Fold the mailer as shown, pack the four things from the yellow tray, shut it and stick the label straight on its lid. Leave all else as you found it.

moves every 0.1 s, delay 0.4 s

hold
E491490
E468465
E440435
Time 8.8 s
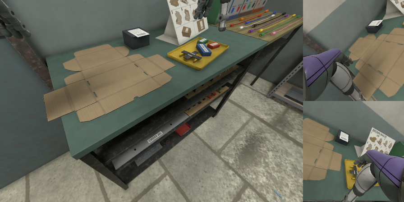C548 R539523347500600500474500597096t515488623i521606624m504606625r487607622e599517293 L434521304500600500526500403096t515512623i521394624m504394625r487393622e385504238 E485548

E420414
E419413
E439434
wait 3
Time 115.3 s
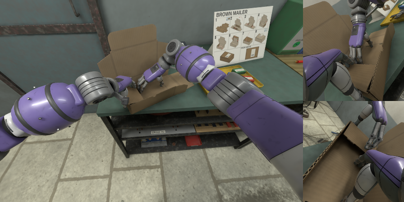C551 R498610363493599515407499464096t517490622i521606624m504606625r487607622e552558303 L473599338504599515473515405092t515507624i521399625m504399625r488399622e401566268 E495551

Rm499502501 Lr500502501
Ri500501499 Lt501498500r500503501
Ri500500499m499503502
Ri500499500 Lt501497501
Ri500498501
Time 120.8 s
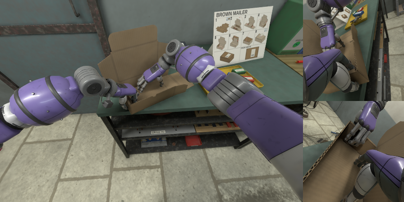C551 R498611363493599515407499464096t517489622i521606624m504607625r487607622e552558302 L474607331500600500425501434025t512471624i521434629m504429626r487426622e399562269 E495551

Ri499499500m499498501 L497501495504510492500t502488496i497528491m500505498r501503499
Ri499497501 L497499496503506492500t502479492i497533489m500508496r501505498
Rt497503501i499496501 L497497497503503492500t503471487i497536486m500509496r501505498
Ri500495501 L497496498504501491500t503473488
Ri500495501m499498501 L498495499504500492500t503474488m500505499
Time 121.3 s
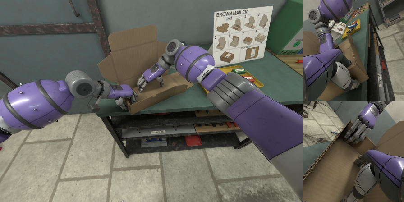C551 R498611363493599515407499464096t517490622i521606624m505607625r487607622e552558302 L473607330511599507415513449019t515467624i522434629m504433626r487433622e395562264 E495551

Ri500493502m499498501 L499495499503500495500i497525489r500501500
Ri500491503 Lt504474487i497527488
Rt497503500i500489503 L499495499r500501500
Ri500491502m498498501 L500496499500501499500
Ri500490502 L500497500498502502500
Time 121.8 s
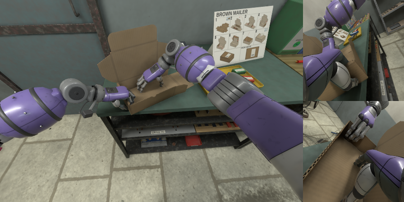C551 R498610363493599515407499464096t517489622i521603624m505607625r487607622e552558302 L473607329522597512416525452004t514463623i522445627m504442622r488439620e392563259 E495551

Rt496504500 L501499500496502506500
Rt496504501i500489503 L501500501495501508500e505493513
L501501501496500507500
Rm499499501
Ri501490502m499499501 L500501500
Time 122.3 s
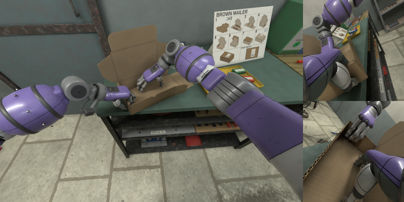C551 R498611363493599514407498464096t517488622i520603625m504606625r487607622e552558302 L473607329517598509414519452004t515463622i522445627m504443623r488440620e393563260 E495551

L500501500500501500500
Ri501491502m499500501
hold
Ri501491502
Rm499500501
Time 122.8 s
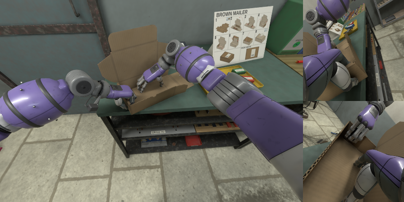C551 R498611363492599514407498464096t516488622i520601626m504605626r487607622e552558302 L473607329509599505413510451004t515463622i522445627m504443623r488440620e395561265 E495551

hold
Rt496504500
Ri502491502m499501500
hold
Rt495504501i502490502
hold
hold
Ri501490502m501500500
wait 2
Rt494505500
hold
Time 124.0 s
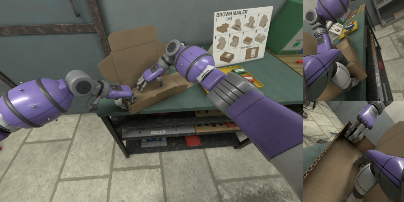C551 R498611363492599514407498465096t516488622i521601625m504607626r487607622e552558302 L473607329509599505413510451004t515463622i522445627m504443623r488440620e395561265 E495551

hold
hold
Rm500499499
hold
Rm500499500
Rt493504500
hold
hold
hold
hold
hold
hold
hold
hold
Rt493505500
hold
Rt492505500
Ri500489502
hold
hold
hold
Ri501488503m501500500
hold
Ri501489502
Ri501489502
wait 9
Rt492505501m500500501
hold
hold
Ri500489503
Rt497505501m500501500
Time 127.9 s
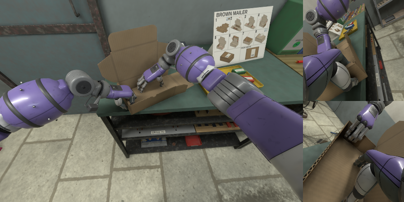C551 R498611363493599514406498465096t515489622i521602625m504606625r487607622e552558302 L473607329509599505413510451004t515463622i522445627m504443623r488440620e395561265 E495551

Rt499505501
R503513500499499499500t500504501i501490502
R501496499498499500500t501504501
R498478498497499503500t502504501i501491502m500501500
R492466495495500509500t503501501
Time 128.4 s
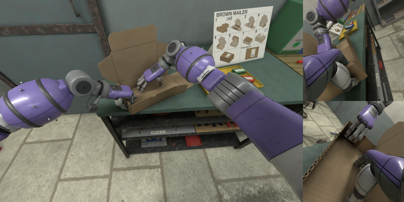C551 R498611363491599514407497464096t510488622i521601626m504606626r487607622e552558302 L473607329509599505413510451004t515463622i522445627m504443623r488440620e395561265 E495551

R485465491492500514500t503497501i500508498
R481475488490500515500t503496500i499512497
R477483487491500515500i499511497
R473491484491500515500
R471498483491500516500
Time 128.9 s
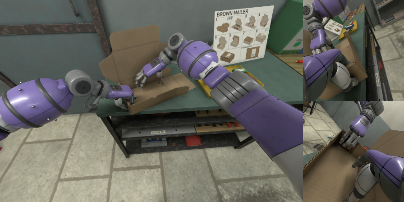C551 R495601360484598509407488465094t513491623i522593627m504607626r487607622e554557302 L473607328509600504413510452004t515463622i522445627m504443623r488440620e395561264 E495551

R473508484492501514500
R478516487493501511500
R488520492
R496519497
R500518500
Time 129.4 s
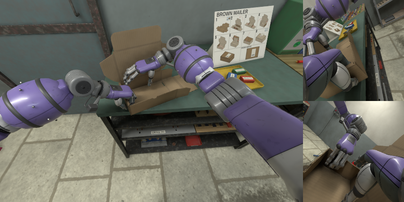C551 R482595352458590493415458469096t515488623i521605624m504607625r487607622e551561301 L473607329509600504413510452004t514463622i522446627m504442623r488440620e395561264 E495551

R501517500m500498500 Lt505475488m500503498r500501500
R500515499
Ri500494502m500493501
Ri501492503m500491502r500496501
Ri501491503m500490503
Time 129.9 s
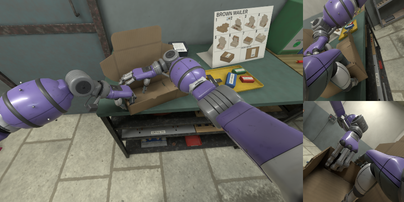C551 R477602350450586489419449472096t515488623i521610623m504611624r487608621e546566298 L473607329509600505413510452004t514463622i522446627m504442623r488440620e395561264 E495551

Rm500490503r500496502
Ri500490503m500489503r500496502
Ri500489504m500488503r500495502 Lt503482493i498517493m500501499r500501500
Ri500489504m500488503 Lt501496499i500504499m500501500r500501500
Ri500488503m500487503r501495501 Lt500501500i500499500m500499500r500499500
Ri500488503m500487503 Lt500501500i500499500m500499500r500498500
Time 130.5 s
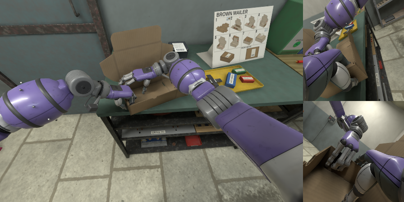C551 R476602350448585489420448472096t515487623i521610622m504611624r487609621e545566298 L473607329509599504413510452004t514463622i522446627m504443622r488440620e395561264 E495551

Ri500487503m500487503 Lt500502500i500497501m500498500r500497500
R502512500500500495500i500485504m500487503 Lt500502500i500497500m500497500r500497500
Ri500484504m500487503 Lt501507500i500491499m500492501r500493500
Rm500487503 Lt501508501i500487497m500491502r500493501
Rr500498501 Lt501505501i499488496m500494502r500495501
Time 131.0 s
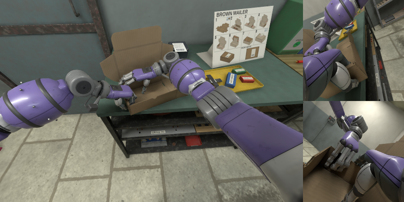C551 R476602350448585489420447472096t515488623i521608623m504609625r488606621e545566298 L473607329509599505413510452008t514466623i522445627m504441622r488439620e395561264 E495551

Rm500487502 Li499493499m500498502r500500501
R504508501500500494500r500499501 Li500499501m500501501
R507491502500500493500e513495503
R514473505501501491500i501486504m501487502r501500500
R526462508503502488500r500501499 Lt500500501i500501500
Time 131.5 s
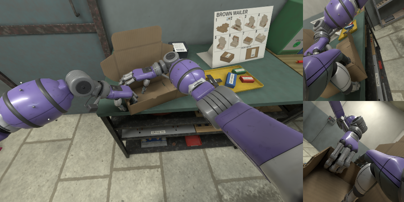C551 R476602350447584489420447472096t515488623i521606624m504607626r487605622e545566298 L473607329509600504413510452027t514473624i521432624m504432624r488431621e395561265 E495551

R537460508504503486500i500501500m500504499r500502499 L500499500499498501500t500499501i500502500r499500500
R544466499504506486500i500511498m500510498 L502499498498493503500t501496499i499503499m500502499r500501500
R545475488503510489500i499512497m500510498 L504498498496488505500t500499500i500501500m500501500
R544486473501513493500i500509498m500506499 L506496497496485506500r500502500
R541495462500514496500 L505496498497484505500t500504501i500497501m500497501r500498500
